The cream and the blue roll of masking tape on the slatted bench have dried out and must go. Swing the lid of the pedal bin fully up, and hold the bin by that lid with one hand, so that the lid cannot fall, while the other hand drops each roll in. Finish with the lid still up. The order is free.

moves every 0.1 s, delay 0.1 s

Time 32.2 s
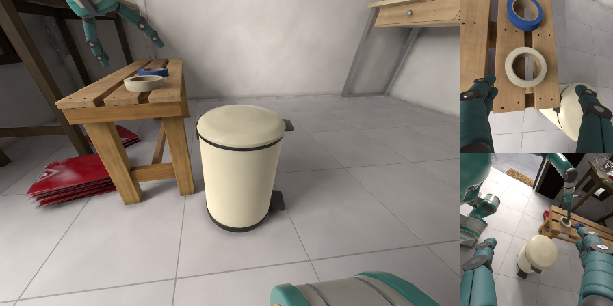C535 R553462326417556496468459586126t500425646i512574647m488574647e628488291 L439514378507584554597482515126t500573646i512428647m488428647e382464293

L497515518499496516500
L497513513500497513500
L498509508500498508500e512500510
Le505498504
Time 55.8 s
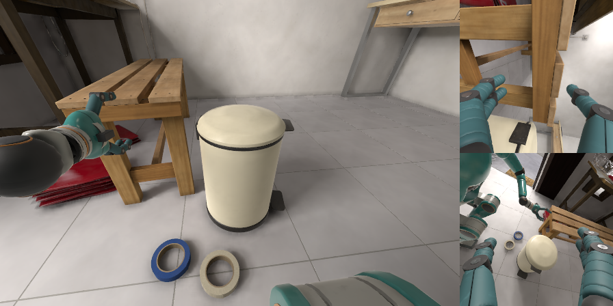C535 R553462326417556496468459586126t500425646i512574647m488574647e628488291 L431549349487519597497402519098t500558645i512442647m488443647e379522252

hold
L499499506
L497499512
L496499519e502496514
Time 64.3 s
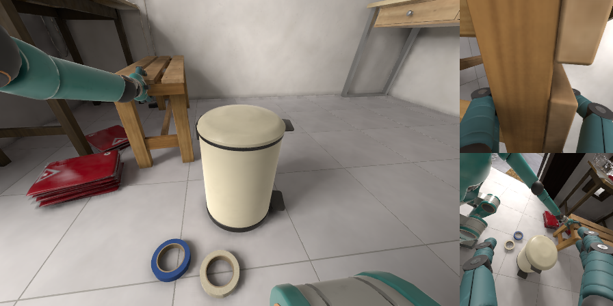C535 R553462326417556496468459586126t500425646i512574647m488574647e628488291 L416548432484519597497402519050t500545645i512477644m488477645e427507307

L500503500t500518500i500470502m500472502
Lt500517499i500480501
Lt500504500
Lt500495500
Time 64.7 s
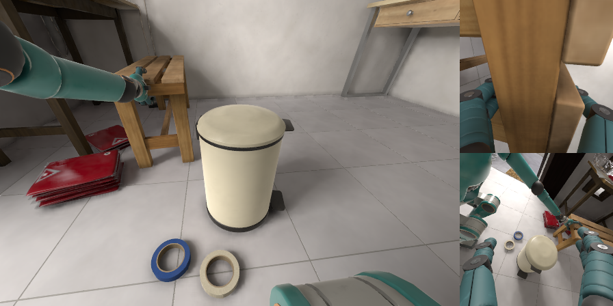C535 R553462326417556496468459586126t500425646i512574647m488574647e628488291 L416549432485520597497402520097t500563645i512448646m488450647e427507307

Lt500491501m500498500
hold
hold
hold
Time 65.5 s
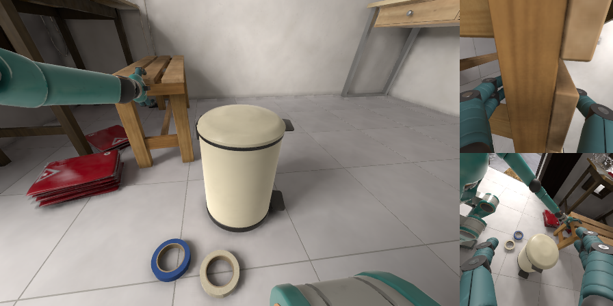C535 R553466327417556497470461587126t500428646i512571647m488571647e628490291 L416548429485521597496402520089t500554646i512448646m488448647e421511303

R503540512495509499500t500513504i500490503m500490503 L505498465
R503546514494511499500t500502500i500499500m500499500 L506497462
R503550515494512498500t500507501i500495501m500495501 L507497460500500499500t500497500i500505501m500503500
R504552515495512498500t500496499i500503499m500503499 L504495459499500495500t500491500i500506501m500504500
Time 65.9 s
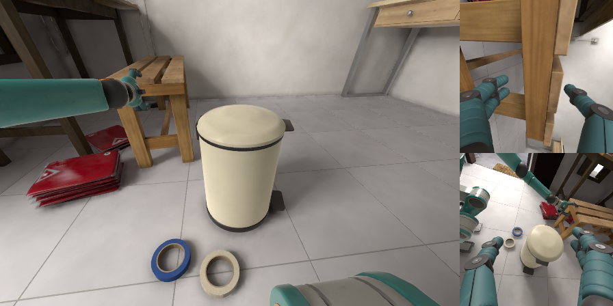C535 R554483332418557504483468593115t500435648i512566649m488566649e628501284 L418548414484521596497402521089t500554646i512448646m488448647e405518290

R505551515495512498500t500504500i500497500m500497500 L501491460497500490500t500495500i500505500
R505551515495513498500t500494498i500504498m500504498 L498485461495500487500i500504500m500504500
R505552514494513497500 L498480460493499484500t500499500i500503500m500504500
R504551514494513497500t500494498e494518482 L499475461492498483500m500504500
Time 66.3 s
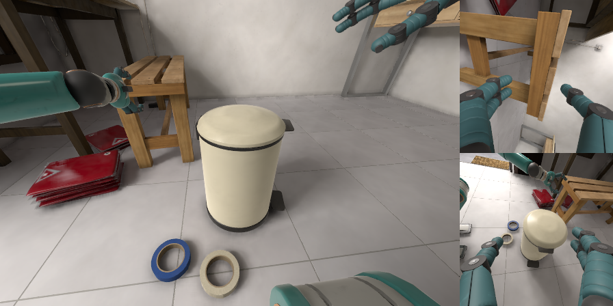C535 R556506339421560515500476597116t500434647i512567648m488567648e626511274 L419543396488529595482405527078t500549646i512454647m488452647e390518278

R505551514495513497500e492519484 L500472462492497483500t500497500
R505551514495513497500 L500468464492496483500t500499500i500502500
R505551514495513498500 L501466464492495483500t500493500i500507500m500506500
R505551514495513498500 L502463465492494484500t500499500i500501500m500502500
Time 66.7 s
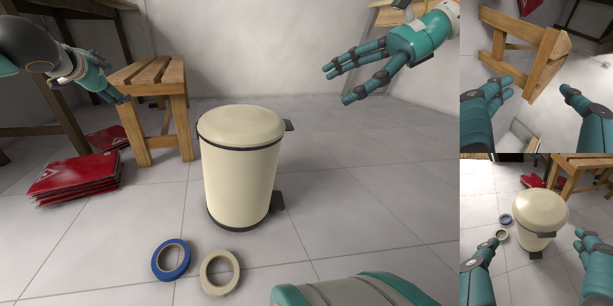C535 R558531346428564525520485597122t500430646i512569647m488569647e622520266 L419529377493545589455419537072t500546646i512457647m488456647e375507268

R505551514495513497500 L503462466492494484500t500493499i500505499m500506499
R505551514495514497500 L503460467492494484500t500502500i500497500m500498500
R504551514496514497500 L503459468492493484500i500497500
R504551514496514497500e483518496 L504458470492492484500
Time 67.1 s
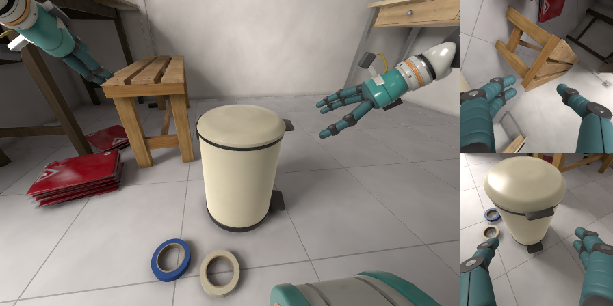C535 R560550352435568533536490593122t500430646i512569647m488569647e619525263 L420516363496556583438434541067t500543645i512458647m488458647e370499265

R505551513495514497500 L505458471492492484500
R504551513495514497500 L506458471492492484500
R504551514495514497500 L506459472492492484500
R504550514495514498500 L507460474493491484500
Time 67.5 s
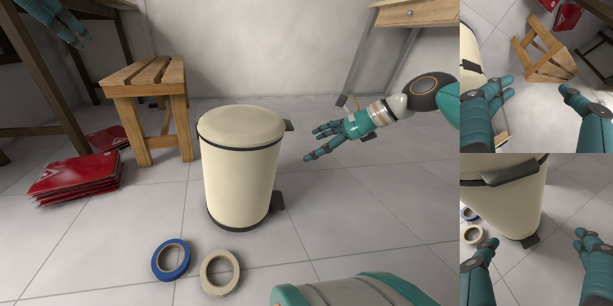C535 R562576360446574541557495582123t500430646i512569647m488569647e609534263 L424497348502567574419458540072t500545646i512456647m488456647e366487265

R504551513495514498500 L507461475493490484500
R504551513496514497500 L508463477492490485500
R503550513496514497500 L510465478492490485500
R502550513495515497500 L511470481493490485500e503477511
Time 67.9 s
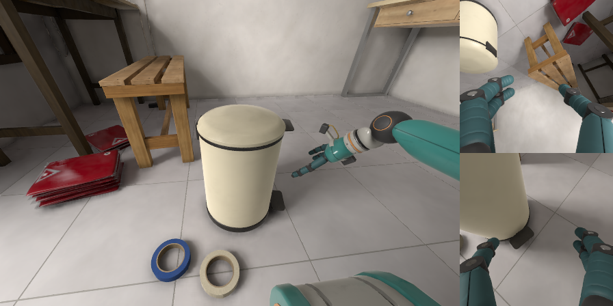C535 R563595365456578545571499571123t500430646i512569647m488569647e602539265 L427483338506573568408478532072t500545646i512456647m488456647e367481268

R502550513495515497500 L512476484494490486500e502474507
R501549513496515497500 L513485488494489487500e502479507
R498547512496514497500 L515494493495489488500e502486507
R495535509496511497500 L513502498496491491500e503492507
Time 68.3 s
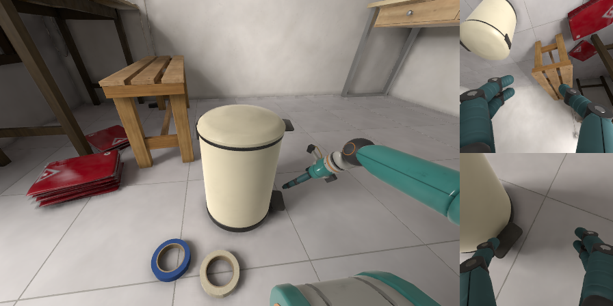C535 R564620372471583548586500552123t500430646i512569647m488569647e586545274 L433475331511578562401502515072t500545646i512456647m488456647e368470273

R494523506497508498500 L510506502498494494500e504502508
R496512503499505499500 L506505502499497496500e503504505
hold
L500500500
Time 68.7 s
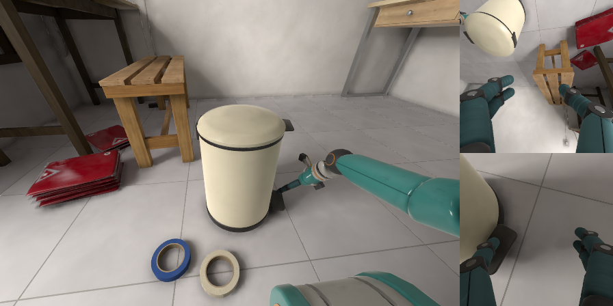C535 R562626374476585548590500545123t500430646i512569647m488569647e581546277 L436477331512578561401508509072t500545646i512456647m488456647e369470275

hold
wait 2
R496499499
R492499499500501500500
R489500498
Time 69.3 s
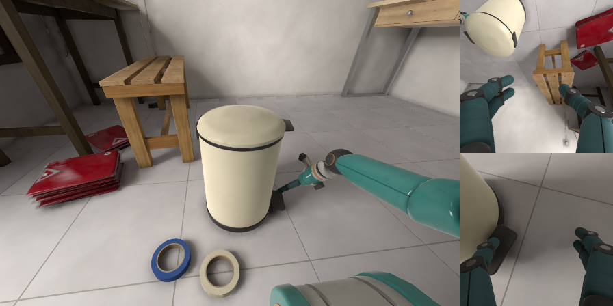C535 R561626373476585548590500545123t500430646i512569647m488569647e580547277 L436477331512578561401508509072t500545646i512456647m488456647e369471275

R489500499
R489500499
R488500500
R486500500
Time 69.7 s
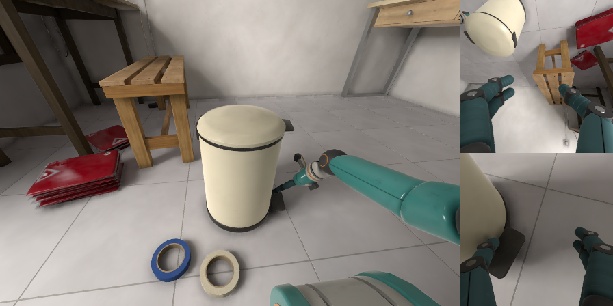C535 R556626373477585548590500544123t500430646i512569647m488569647e577548276 L436477331512578561401508509072t500545646i512456647m488456647e369471275

R482500500
R475500500t500495499
R471501500t500491498
R469501500t500487496
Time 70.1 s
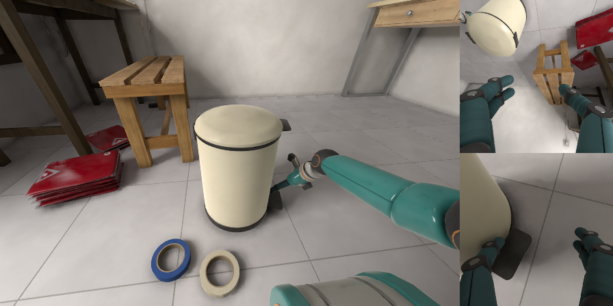C535 R550625373477585548590500544113t500439648i512569647m488569647e573549276 L436477331512578561401508509072t500545646i512456647m488456647e369471275

R469501500t500485495
R469501500t500484495
R470500500t500483494
R470500499t500484494
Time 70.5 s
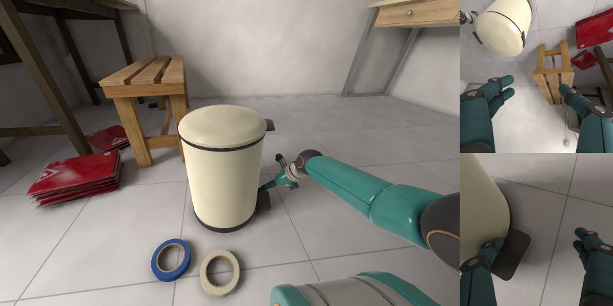C535 R539626373477585548590499544118t500435647i512569647m488569647e566549276 L436477331512578561401508509072t500545646i512456647m488456647e369471275

R470500499t500484494
R471500500
R475499500t500487495
R479499500
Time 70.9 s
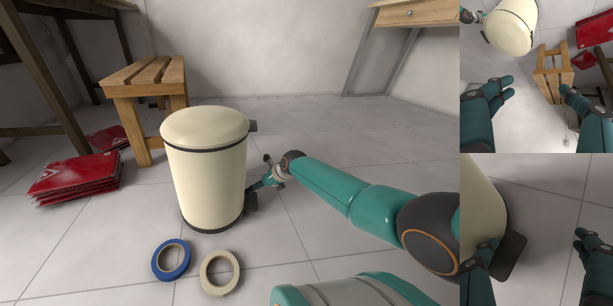C535 R529626373477585548590499544124t500429645i512569647m488569647e560550277 L436477331512578561401508509072t500545646i512456647m488456647e369471275

R484499500
R492499500
R500499500t500490496
R507499500
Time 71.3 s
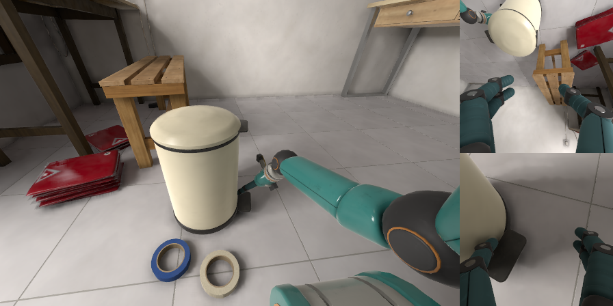C535 R525626373477585548590499544126t500426644i512569647m488569647e558550277 L436477331512578561401508509072t500545646i512456647m488456647e369471275

R512500500t500494498
R513500500t500501501
R510500500t500508503
R506500500t500509504
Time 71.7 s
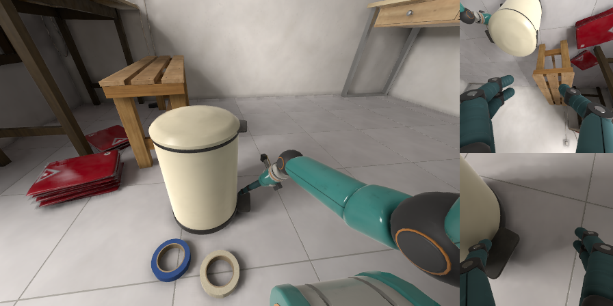C535 R530626373477584548590500544126t500421642i512569647m488569647e561550277 L436477331512578561401508509072t500545646i512456647m488456647e369471275

Rt500507503
Rt500504501
hold
R501499500
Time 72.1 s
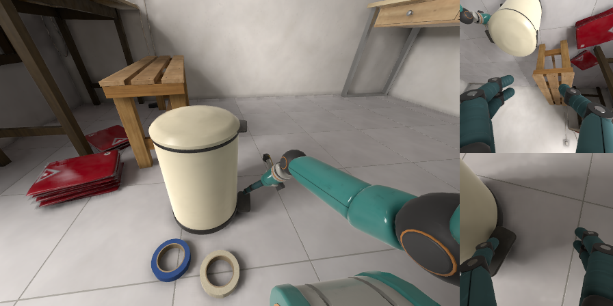C535 R531626373477584548590500544123t500429645i512569647m488569647e562550277 L436477331512578561401508509072t500545646i512456647m488456647e369471275

R505493500
R510485500500499500500
R515474501501496501500
R517464502502493503500
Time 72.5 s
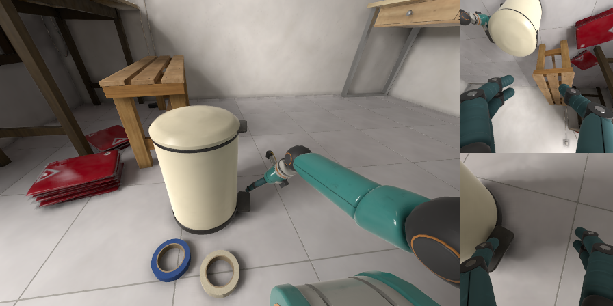C535 R534619373475584548589500546123t500430645i512569647m488569647e566550274 L436477331512578561401508509072t500545646i512456647m488456647e369471275

R516456502503489504500
R510452502505486505500
R505450502506484506500
R501450501505484507500
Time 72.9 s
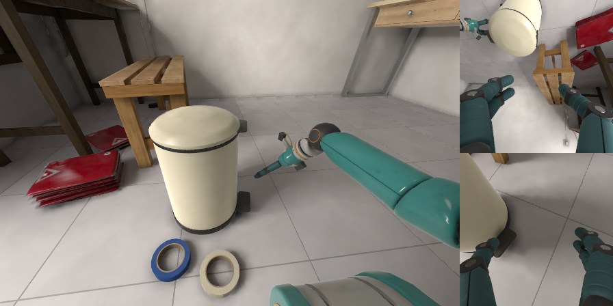C535 R539599373460579547578502562123t500430645i512569647m488569647e580548273 L436477331512578561401508509072t500545646i512456647m488456647e369471275

R497450501505484507500
R494450500506484507500
R491450500506484507500
R489451501506484507500
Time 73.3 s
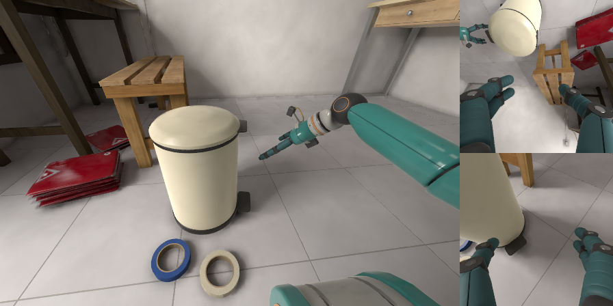C535 R536577373442570542561503579123t500430645i512569647m488569647e589543276 L436477331512578561401508509072t500545646i512456647m488456647e369471275

R486455502506485507500
R484461502506486506500
R485472502504489505500
R489484502503492504500
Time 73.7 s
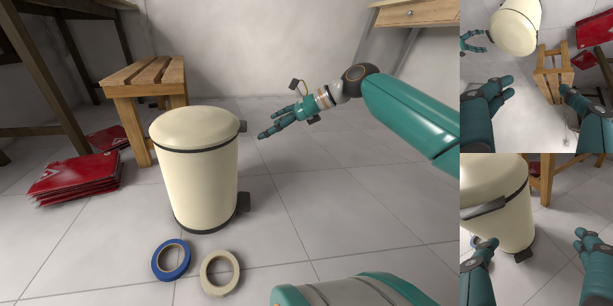C535 R530560373429561534543500590123t500430645i512569647m488569647e592540283 L436477331512578561401508509072t500545646i512456647m488456647e369471275

R493494501
hold
hold
hold
R494500499
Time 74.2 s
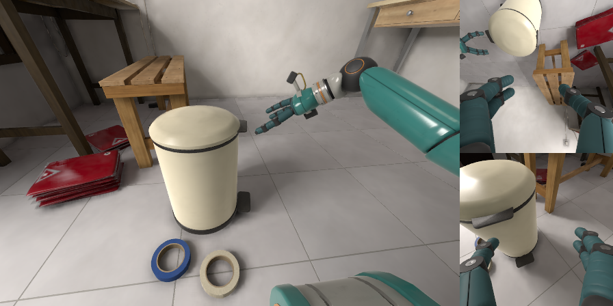C535 R528558373426560532540500592123t500430645i512569647m488569647e591540284 L436477331512578561401508509072t500545646i512456647m488456647e369471275

R487501498
R484505502500499500500
R484510506
R485513506
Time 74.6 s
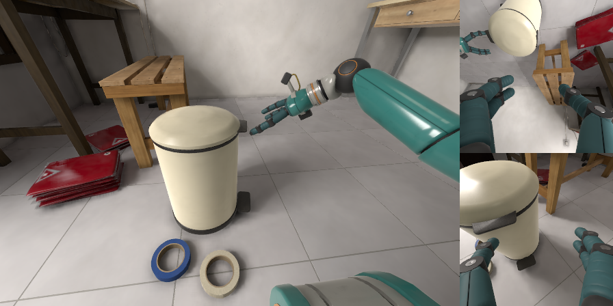C535 R523559374426560532539500592123t500430645i512569647m488569647e588541286 L436477331512578561401508509072t500545646i512456647m488456647e369471275

R486511505
R488510505
R491507505
R495499503
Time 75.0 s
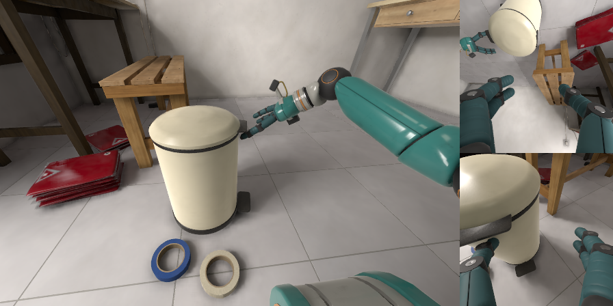C535 R517564376426560531539500592123t500429645i512569647m488569647e584541288 L436477331512578561401508509072t500545646i512456647m488456647e369471275

R497492501
R497486500500501501500t500501501
R498483500
R498481501
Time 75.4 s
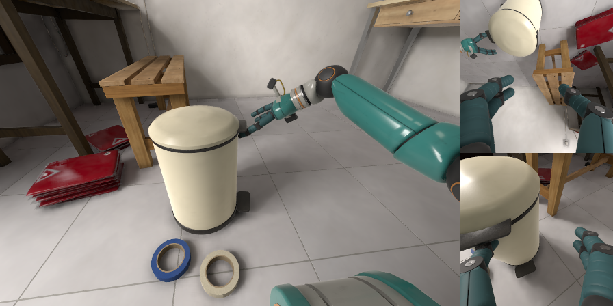C535 R516562376426560531539500592123t500429645i512569647m488569647e584541289 L436477331512578561401508509072t500545646i512456647m488456647e369471275

R497479501
R493477501
R489478501
R484477502
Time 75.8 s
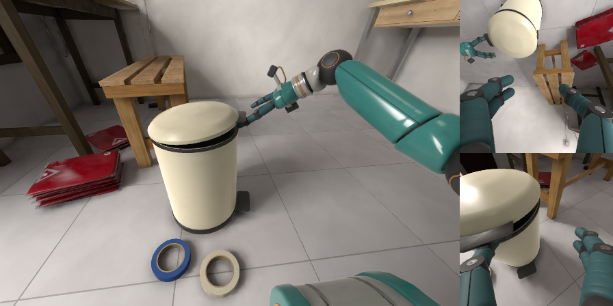C535 R515552376426559532539500592123t500430646i512569647m488569647e584539292 L436477331512578561401508509072t500545646i512456647m488456647e369471275

R482474502
R482469502
R482464502
R480459502
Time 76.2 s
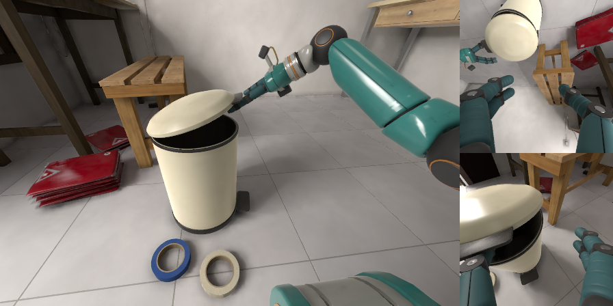C535 R508542377426559532539500592123t500430646i512569647m488569647e581538297 L436477331512578561401508509072t500545646i512456647m488456647e369471275

R478456502
R473455503
R468456503t500500499
R463459504
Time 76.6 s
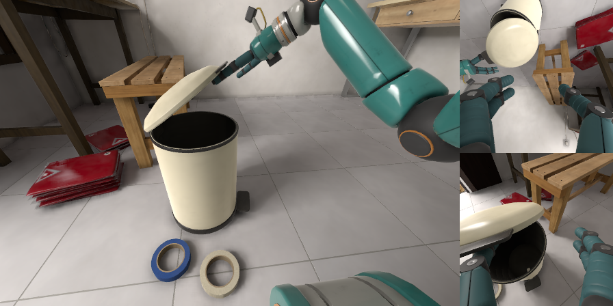C535 R498524378426559532539500592123t500430646i512569647m488569647e575532308 L436477331512578561401508509072t500545646i512456647m488456647e369471275

R459462504
R456468504
R453473504
R450478504
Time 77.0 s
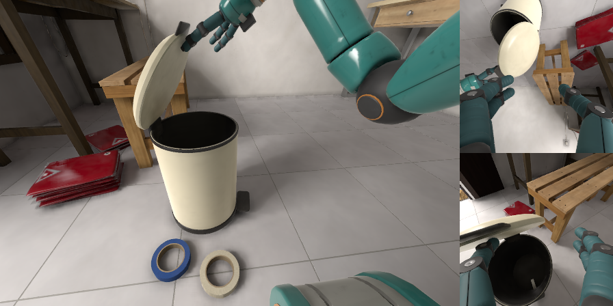C535 R478506379426560531539500592122t500430645i512569647m488569647e558520322 L436477331512578561401508509072t500545646i512456647m488456647e369471275

R450482504
R453488504t500499501
R459493503
R469497502
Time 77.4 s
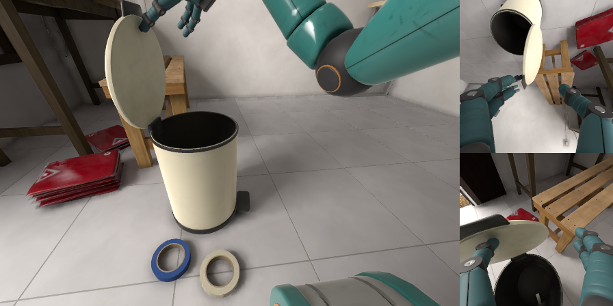C535 R457499381426560531539500592123t500429645i512569647m488569647e543512326 L436477331512578561401508509072t500545646i512456647m488456647e369471275

R479500502
R490501501
Rt500501500
hold
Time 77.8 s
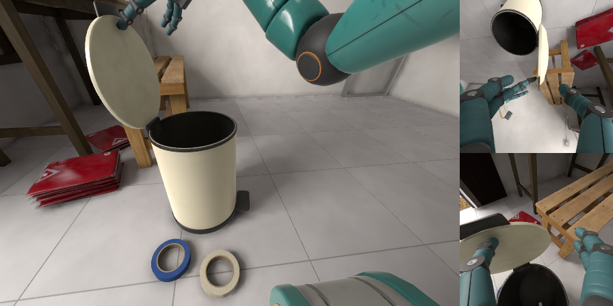C535 R450499381426560531539500592123t500429646i512569647m488569647e539511326 L436477331512578561401508509072t500545646i512456647m488456647e369471275

hold
R508501499t500500499 L498506504t500496500i500504500m500504500
R518501496501502500500t500497499i500503500m500503500 L497512508t500495500i500505500
R521504489502505499500t500496500 L496518511m500504500
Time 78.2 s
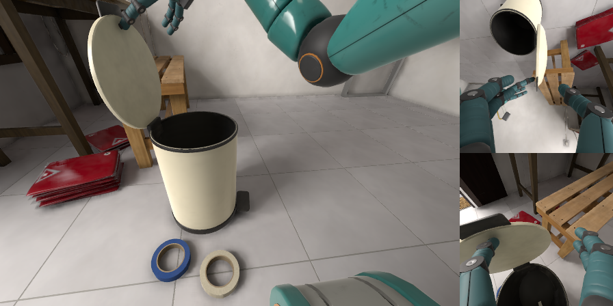C535 R454499381426559532539500592124t500429645i512570647m488570647e541512326 L435479333512578561401508509067t500543646i512459647m488459647e369472274

R518507479504507497500t500497500 L496522512500500501500t500494499i500505499m500505499
R511512466506510495500 L496524513t500499500i500501500m500500499
R504516455508513494500 L497523514m500501500
R500518449510514494500 L498519512500499500500m500499500
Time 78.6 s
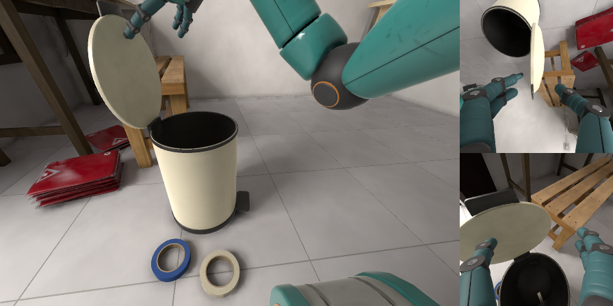C535 R459503370433560544550491586126t500426645i512572647m488572647e545519322 L434488338512579561401507509060t500539645i512462646m488461646e368476273

R498519447510513494500 L500514509
R497521448509511495500e492520478 L500508505
R496522448509510496500e492518478
R496523450509508497500e493518477 L500500500
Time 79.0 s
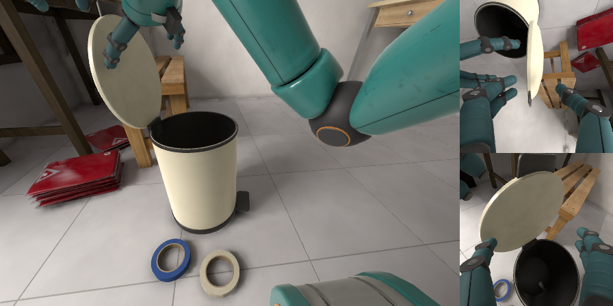C535 R459512345449556566565474572126t500426645i512572647m488572647e543532309 L433493341511579561401507509062t500540646i512461647m488461646e369480273

R494525451508506499500e495518475
R492529454507502500500e501518475
R490531456507498501500e507517475
R489536460506494503500e516516478
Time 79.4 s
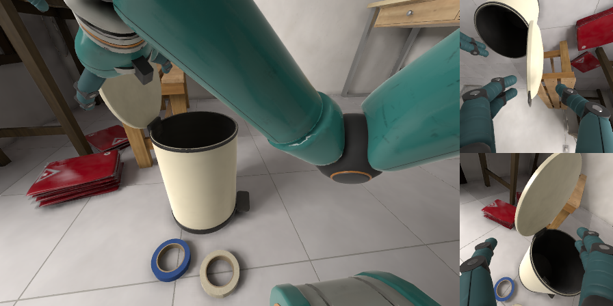C535 R456524324452547574568467566126t500426645i512572647m488572647e543539298 L434493341511579561401507508062t500540646i512461647m488461646e369479273

R488540465504490504500e524514482
R488545473502486504500e532509490
R488547479500483504500e536503497
R491550487498481503500e536497505
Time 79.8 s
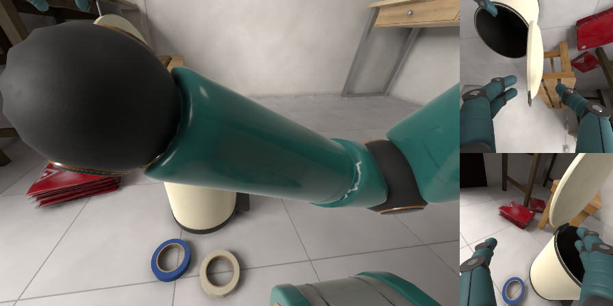C535 R451540312439542567559467574126t500426645i512572647m488572647e551543293 L434493341511579561401507508062t500540646i512461647m488461646e369480273

R493552493496481502500e532493511
R495553499494482500500e526491514
R498554502493484497500e518489515
R501554504492487495500e510489516
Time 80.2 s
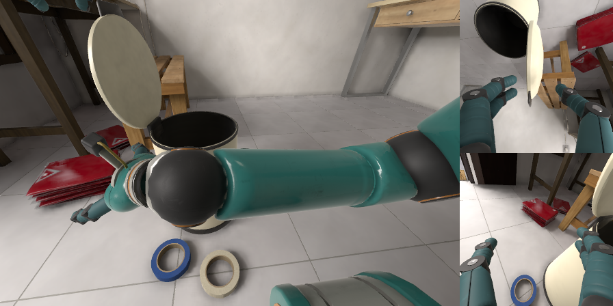C535 R447566309422545543535474590126t500426645i512572647m488572647e566540298 L434493341511579561401507508062t500540646i512461647m488461646e369479273

R503553505491490493500e503489516
R506552505491493491500e497491515
R508553504490495489500e493492514
R510552503490498488500e488493513
